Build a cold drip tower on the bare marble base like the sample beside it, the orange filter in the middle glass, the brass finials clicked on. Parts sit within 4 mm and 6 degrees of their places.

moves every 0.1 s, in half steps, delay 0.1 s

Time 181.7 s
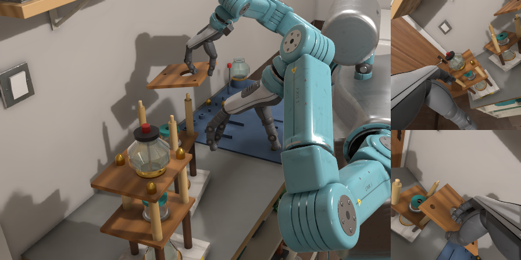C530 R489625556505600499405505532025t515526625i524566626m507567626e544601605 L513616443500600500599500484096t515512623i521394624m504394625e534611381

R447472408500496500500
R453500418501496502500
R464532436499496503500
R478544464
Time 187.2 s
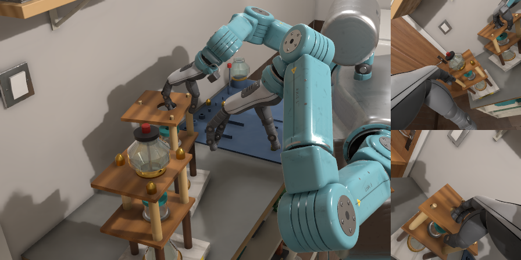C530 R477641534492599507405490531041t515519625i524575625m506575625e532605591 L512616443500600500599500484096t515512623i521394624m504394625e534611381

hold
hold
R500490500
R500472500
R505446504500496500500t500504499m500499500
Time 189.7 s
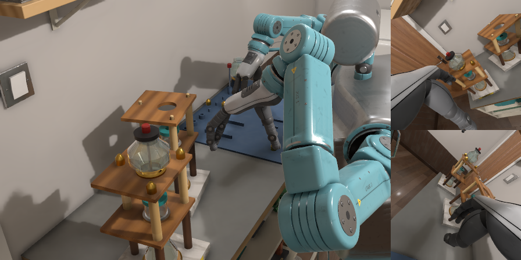C530 R528657574496600500437497422036t515521624i524573626m506573626e599628634 L513616443500600500599500484096t515512623i521394624m504394625e534611381

R551542542501462497500
R551542542501464497500
R551544542502464496500
R550554540502464496500e538506493
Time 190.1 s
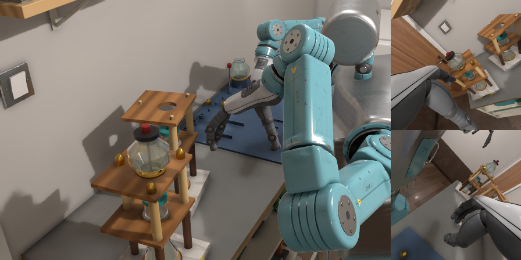C530 R539666583498600499460498408036t515521624i524573626m506573626e612628633 L513616443500600500599500484096t515512623i521394624m504394625e534611381

R546572538502466499500
R536588532502474499500
R527600521502482499500
R514602512502488499500
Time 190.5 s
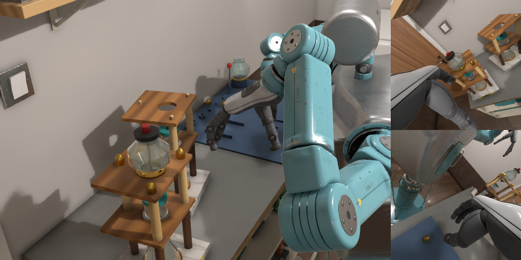C530 R547684589499600499479499402036t515521624i524573626m506573626e617628631 L513616443500600500599500484096t515512623i521394624m504394625e534611381

R509598506502492499500
R504580502
R501558502
R500534500
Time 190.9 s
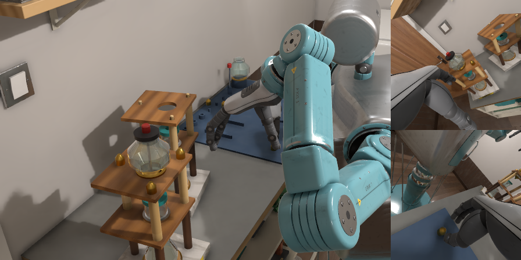C530 R548702590500600500483500401036t515521624i524573626m506573626e613629632 L512616443500600500599500484096t515512623i521394624m504394625e534611381

hold
hold
hold
hold
R500514500t500503500i500496500m500496500
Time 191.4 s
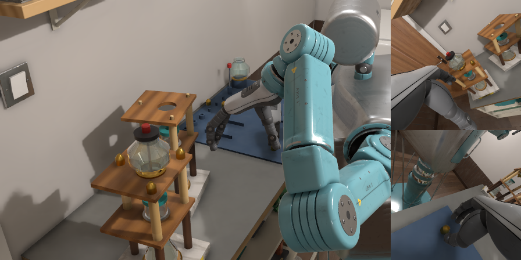C530 R548703590500600500483500402036t515521624i524573626m506573626e613629632 L512616443500600500599500484096t515512623i521394624m504394625e534611381

R500530500t500505500i500494500m500494500
R500532500t500505500i500494500
R501526502t500505500i500494500m500494500
R500514500t500504500i500494500m500494500
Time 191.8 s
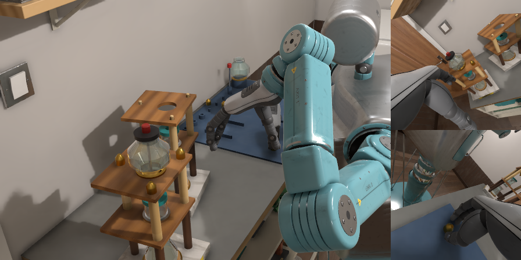C530 R548708590500600500483500402027t515525624i524567626m506567626e611630633 L512616443500600500599500484096t515512623i521394624m504394625e534611381

Rt500504500i500494500m500494500
Rt500505500i500494500m500494500
Rt500505500i500494500m500494500
Rt500499500i500499500m500494500
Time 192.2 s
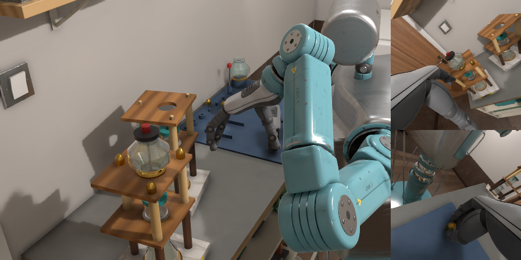C530 R548710590500600500483500402016t515529625i524561626m506561626e610631633 L512616443500600500599500484096t515512623i521394624m504394625e534611381

Rt500503499i500497499m500498499
Rt501513496i499493497m500495497
Rt502523492i498489496m499492495
R500498500t502521493
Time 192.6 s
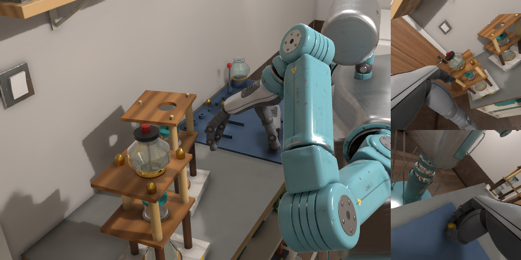C530 R548710590500600500483500402013t515530624i524559626m506557625e610631633 L512616443500600500599500484096t515512623i521394624m504394625e534611381

R500482500
R500460500i498489496
R500434500t502520493
R500414500t503521493m500492496
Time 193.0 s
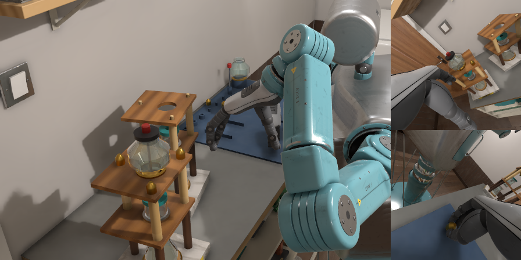C530 R548704590500600500483500402011t515532624i525559626m505557625e613629632 L512616443500600500599500484096t515512623i521394624m504394625e534611381

R500400500499500498500t503523492i497487495m500491495e529498494
R500394500t504525491i496486495m500490495
R497390499
R493390497
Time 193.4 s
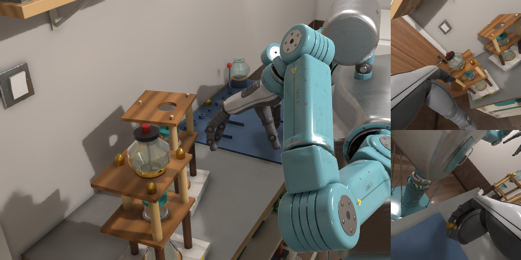C530 R548682590500600500483500402010t515532624i524559626m506557625e618628631 L512616443500600500599500484096t515512623i521394624m504394625e534611381

R480394491500502500500i497484494
R465400484500506500500
R446410476499508498500
R432422469499510498500
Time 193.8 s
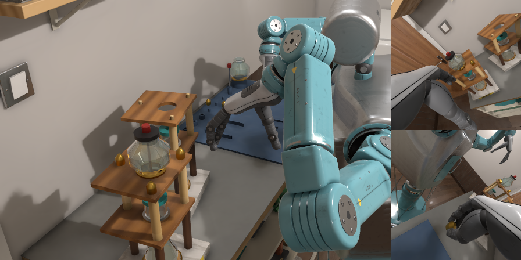C530 R543660588500600500480500402010t515533624i525559626m506557625e608628633 L513616443500600500599500484096t515512623i521394624m504394625e534611381

R421434461500512500500
R412444459498512501500
R409454457498514501500e397482492
R406462456500514500500
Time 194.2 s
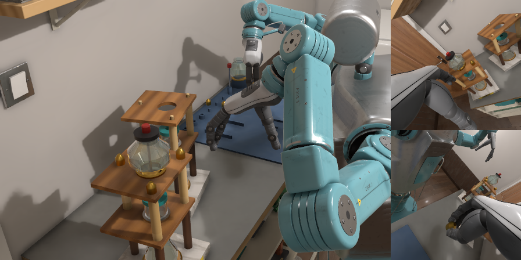C530 R528648581500600500473500404010t515533624i525559626m506557625e590627634 L513616443500600500599500484096t515512623i521394624m504394625e534611381

R405466455501514502500
R405468455501514502500
R405468455499516503500
R403468456499516503500
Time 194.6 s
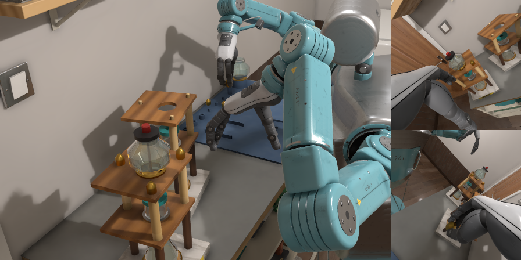C530 R508640571501600500463500407010t515533624i525559626m506557625e568622629 L512616443500600500599500484096t515512623i521394624m504394625e534611381

R403470456501514502500e422466449
R403470456501514502500
R404468457499514503500
R404470457499514503500
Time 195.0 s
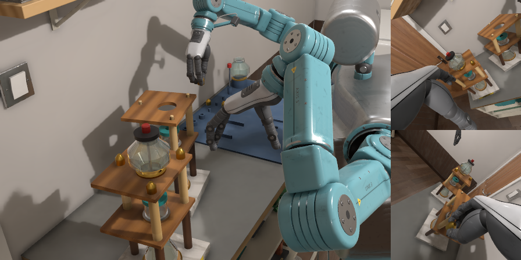C530 R485632560501600500452500412010t515533624i525559626m506557625e547614614 L513616443500600500599500484096t515512623i521394624m504394625e534611381

R403470456501514502500
R403470456501516502500
R408470460501514502500
R412474462501512502500
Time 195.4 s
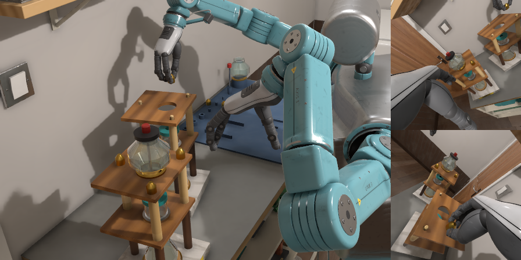C530 R467626552501600500444500417010t515533624i525559626m506557625e536609599 L512616443500600500599500484096t515512623i521394624m504394625e534611381

R421498466501512502500
R431530471499512503500
R453546484
R478546495
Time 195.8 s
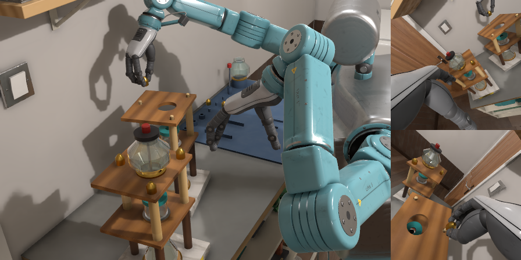C530 R449627543501600499436500423010t515533624i525559626m506557625e526606575 L512616443500600500599500484096t515512623i521394624m504394625e534611381

R494530501i496483493
hold
R500502500
hold
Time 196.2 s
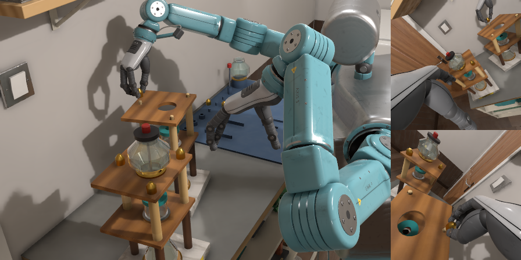C530 R448632543500600499436500423010t515533624i526559626m506557625e526609577 L512616443500600500599500484096t515512623i521394624m504394625e534611381

hold
R501502502498500501500
R501504502496500500500
R499508503494500501500
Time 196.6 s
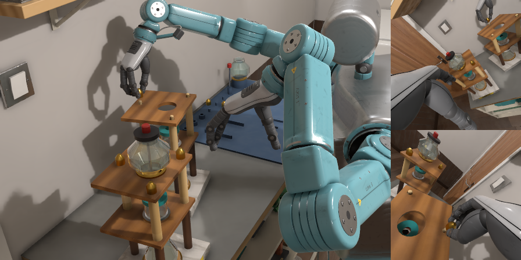C530 R448633543500600499436499423010t515533624i526559626m506557625e526610578 L512616443500600500599500484096t515512623i521394624m504394625e534611381

R499510503
R500512500497500499500e504504511
R500514500
R500514500t505525490i495483493
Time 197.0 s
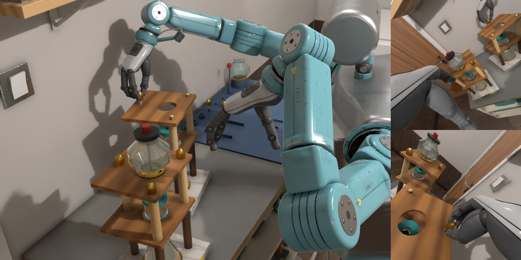C530 R448635543500600496436497423010t515533624i526559626m506557625e526611581 L512616443500600500599500484096t515512623i521394624m504394625e534611381

R500514500
R500510500
hold
hold
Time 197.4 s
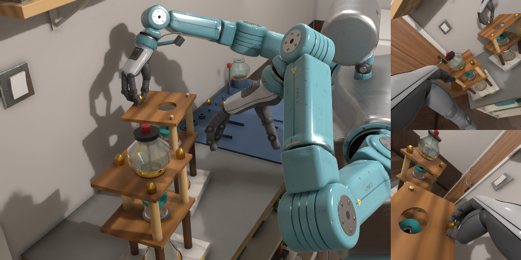C530 R448637543500600496436497423010t515533624i525559626m506557625e526612582 L512616443500600500599500484096t515512623i521394624m504394625e534611381

Rt504522492i496484494m500492496
Rt502510497i498493497m500496498
Rt500499500i501500500m500501500
Ri500501500
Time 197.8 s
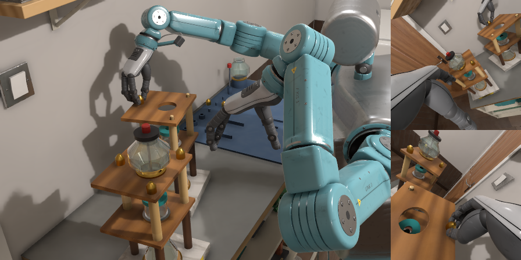C530 R448637543500600496436497423011t516532624i524560626m506557625e526612582 L512616443500600500599500484096t515512623i521394624m504394625e534611381

Rt500499500i500501500m500502500
Rt500499500i499502500m500502500
Rt500497500i500503500m500504500
Rt500492500i500509499m500511500
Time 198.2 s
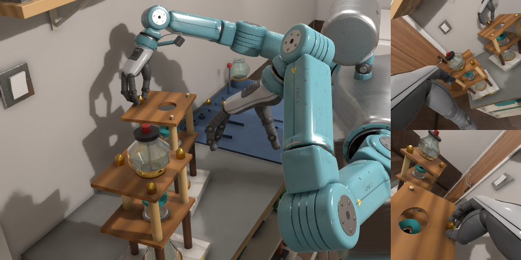C530 R448637543500600496436497423016t516530624i525562626m506559625e526612582 L512616443500600500599500484096t515512623i521394624m504394625e534611381

Rt500493500i499507499
Rt500497500i499504499m500506500
hold
R500490500
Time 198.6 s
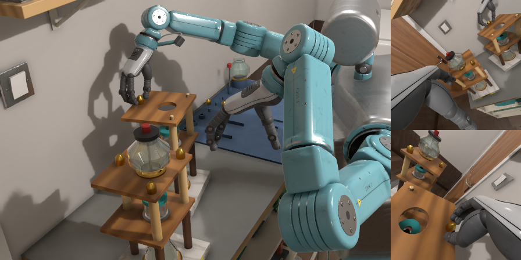C530 R448637543500600496436497423031t516523624i524569625m506569625e526612582 L512616443500600500599500484096t515512623i521394624m504394625e534611381

R499478498503500501500t499502500
R498472497504500500500t499505500i500496500m500495500
R497476495507500500500
R497484495t500505500i500496500m500495500
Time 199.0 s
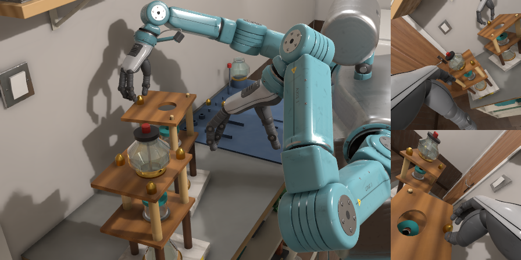C530 R447633543500600498436498423025t515527624i524567625m506567625e526609577 L513616443500600500599500484096t515512623i521394624m504394625e534611381

Rt500504500i500496500m500495500
R500498500502502499500t500504500i500496500m500495500
R500500500t500504500i500496500m500495500
R500500500500500500500t500504500i500496500m500495500
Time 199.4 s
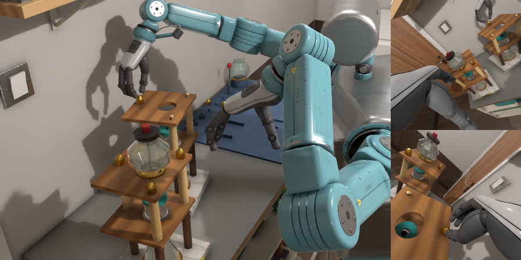C530 R447632542500600500436500423016t515531624i524563625m506561625e526608576 L512616443500600500599500484096t515512623i521394624m504394625e534611381

Rt500504500i500496500m500495500
R500500500t500504500i500496500m500495500
Rt500504500i500496500m500495500
R500506500t500505500i500495500m500495500
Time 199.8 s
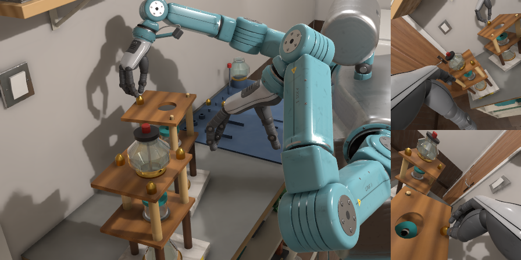C530 R447632542500600500436500423005t515536624i524558625m506555625e526608576 L512616443500600500599500484096t515512623i521394624m504394625e534611381

R500516500t500505500i500495500
R500518500t500505500i500495500
R500520500t500502499i499499499m500498499
R497524499t501507498i499496499m500495498
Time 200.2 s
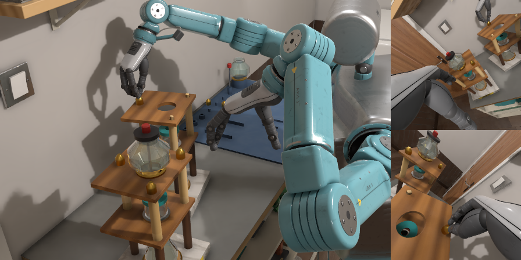C530 R447633542499600500436499423000t515543624i524553626m506551626e526609578 L513616443500600500599500484096t515512623i521394624m504394625e534611381

R497530502t501512495i498494497m500493496
R497534502t502514495i498492498m499492496
R497536502t501512495i498493497m499491496
R496538500t500506498i499495498m500494498
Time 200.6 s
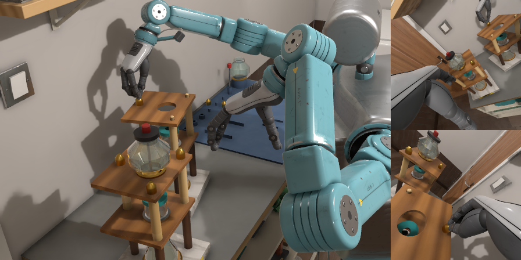C530 R448633542498600499436498423000t515545623i524553626m506550625e526610579 L513616443500600500599500484096t515512623i521394624m504394625e534611381

R496540500t501503499i499496498m500496498
hold
hold
hold
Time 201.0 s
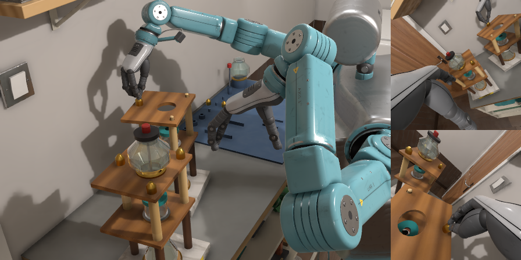C530 R448634542498600499436498424000t515545623i524553626m506550625e526610579 L513616443500600500599500484096t515512623i521394624m504394625e534611381

R496500500
R494494501t500502500i499496499m500497499
R495480499t500497500i500502500m501503500
R502460503500502500500t500486501i501513501m501515501
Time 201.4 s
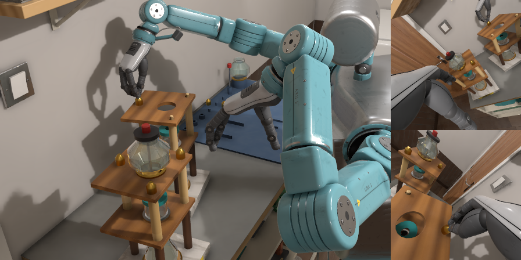C530 R447633542500600500436500423000t516543624i524552625m506550625e525609576 L512616443500600500599500484096t515512623i521394624m504394625e534611381

R511442519500510500500t500479501i501517501m500518500
R517444539500520500500t499480501i500517500m500519500
R522472557501530502500
R529506564500534500500t500495500m500506500e536508609
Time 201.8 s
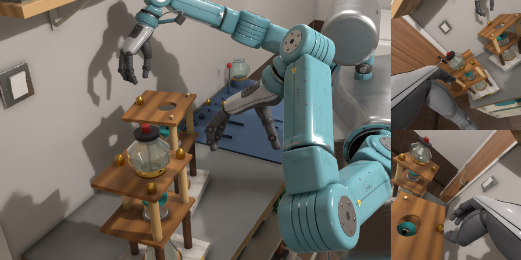C530 R449622548500600500428500430031t515524625i524570626m507569625e527603576 L512616443500600500599500484096t515512623i521394624m504394625e534611381

R534530568500536500500e543516610
R535538570500536500500e550516598
R535540570500536500500e548518583
R535538570499538498500 Le507496496
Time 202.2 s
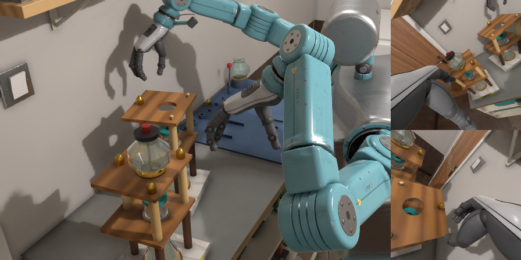C530 R457629564499600501411499455037t515521625i524572625m507573625e539607603 L512616443500600500599500484096t515512623i521394624m504394625e534611381

R535538570499538498500
R535538570500538500500
R534540573502538499500
R534540573502538499500
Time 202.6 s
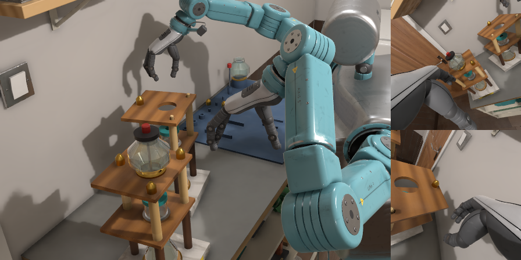C530 R465637580499600501402499482037t515521625i524572625m507573625e550611616 L513616443500600500599500484096t515512623i521394624m504394625e535611380

R533538571499538498500
R533538571499538498500
R534538573502536499500
R534538573502536499500
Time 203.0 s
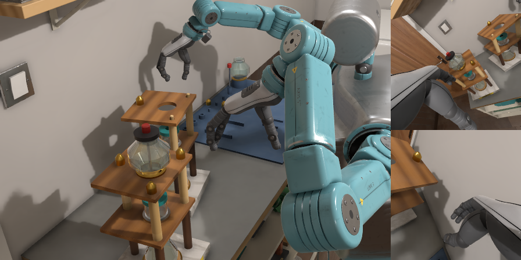C530 R472645595500600501401500510037t515521625i524572625m507573625e560615624 L512616443500600500599500484096t515512623i521394624m504394625e535611380

R534538573500538500500e543512525
R533538571500538500500e544508523
R533538571502538499500e542514519
R533538571502538499500
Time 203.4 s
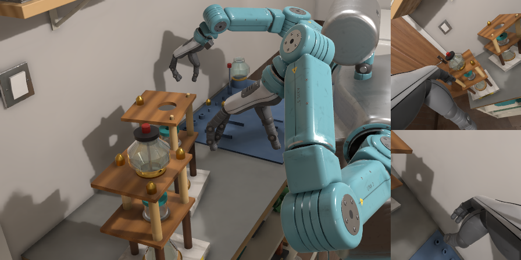C530 R479652609500600501406500534037t515521625i524572625m507573625e567617628 L513616443500600500599500484096t515512623i521394624m504394625e535611380

R533538571500538500500
R534538573500538500500
R536538572502538499500
R534538573502538499500
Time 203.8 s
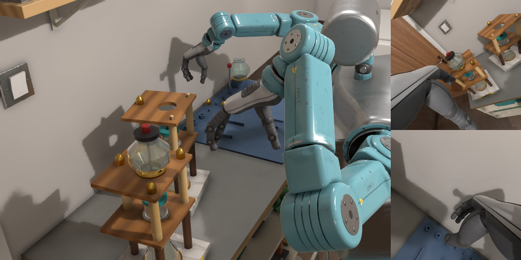C530 R487661626501600501422500562037t515521625i524572625m507573625e576623631 L513616443500600500599500484096t515512623i521394624m504394625e535611380

R533538571500538500500
R533540571500538500500
R534538573502538499500
R534538573502538499500
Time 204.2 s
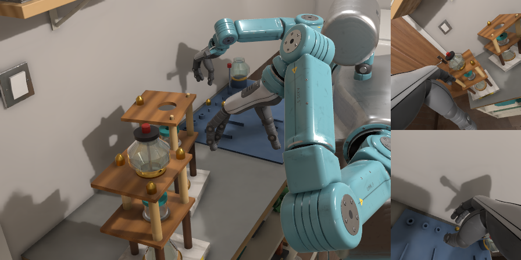C530 R494669640501600501440500580037t515521625i524572625m507573625e580625632 L513616443500600500599500484096t515512623i521394624m504394625e535611380

R534538573500538500500
R533538571500538500500e508502502
R533538571502538499500
R533538571503536501500
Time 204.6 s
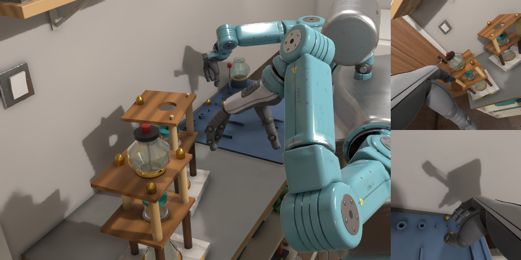C530 R502678657502600501468500595037t515521625i524572625m507573625e583627633 L513616443500600500599500484096t515512623i521394624m504394625e535611380

R534540573502536499500
R534542573500538500500
R528558558500532500500
R521576543503522501500
